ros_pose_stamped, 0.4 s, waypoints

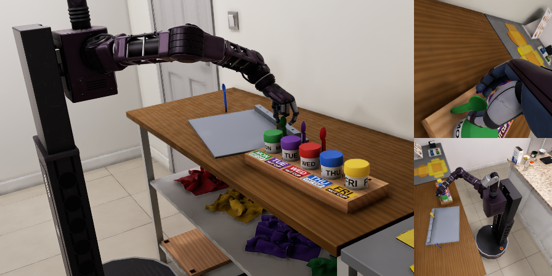R 509 -457 120, -1 -2 -100, 44 -90 1, 31, tips 12 17 105, 20 61 105, 5 61 105, -8 34 55, -18 33 50. Base. Camera -276 -1503 549, 42 84 -34, 88 -47 -9
pose: {position: {x: 0.5085, y: -0.4572, z: 0.1195}, orientation: {x: 0.974, y: 0.227, z: -0.006, w: 0.009}}
gripper: {position: 0.0312}
thumb: {thumb_x: 0.0120, thumb_y: 0.0171, thumb_z: 0.1046}
index: {index_x: 0.0199, index_y: 0.0607, index_z: 0.1054}
middle: {middle_x: 0.0052, middle_y: 0.0610, middle_z: 0.1052}
ring: {ring_x: -0.0079, ring_y: 0.0337, ring_z: 0.0551}
little: {little_x: -0.0176, little_y: 0.0331, little_z: 0.0497}
base: {forward: 0.0000, left: 0.0000, turn_left: 0.000}

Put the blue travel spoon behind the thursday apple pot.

pose: {position: {x: 0.5050, y: -0.4611, z: 0.1523}, orientation: {x: 0.974, y: 0.227, z: -0.006, w: 0.008}}
gripper: {position: 0.0314}
thumb: {thumb_x: 0.0121, thumb_y: 0.0166, thumb_z: 0.1047}
index: {index_x: 0.0198, index_y: 0.0607, index_z: 0.1054}
middle: {middle_x: 0.0052, middle_y: 0.0611, middle_z: 0.1051}
ring: {ring_x: -0.0080, ring_y: 0.0336, ring_z: 0.0550}
little: {little_x: -0.0179, little_y: 0.0331, little_z: 0.0495}
base: {forward: 0.0000, left: -0.0002, turn_left: 0.000}
